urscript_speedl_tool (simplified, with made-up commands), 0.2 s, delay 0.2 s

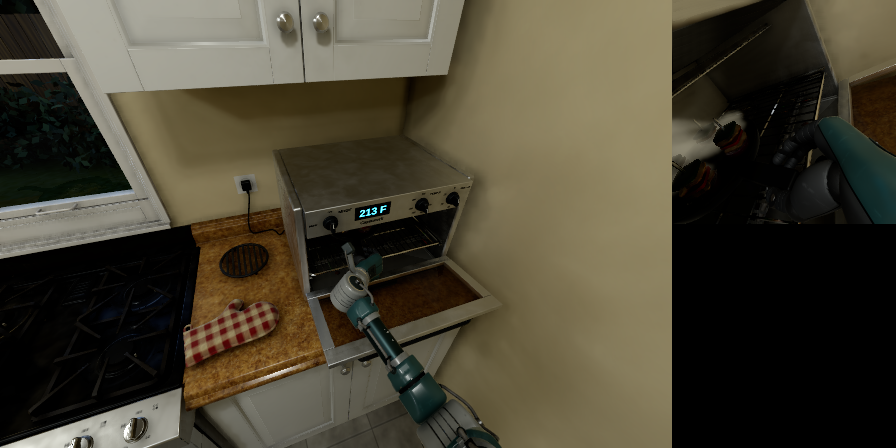R 77 566 582, -26 43 87, 96 0 29, 23, tips 15 29 125, 24 67 126, 6 67 125, -10 40 66, -21 39 60. Base. Head -14 37. Camera 1616, 0 61 79, 100 0 0

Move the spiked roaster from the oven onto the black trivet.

speedl(in_tool([0.000, 0.000, 0.000, 0.00, 0.00, 0.00]), a=5)
rq_move(239)
set_thumb([0.000, 0.000, 0.000])
set_index([0.000, 0.000, 0.000])
set_middle([0.000, 0.000, 0.000])
set_ring([0.000, 0.003, -0.008])
set_little([0.000, 0.008, -0.008])
set_base([0.000, 0.000, 0.00])
set_head([0.00, 0.00])
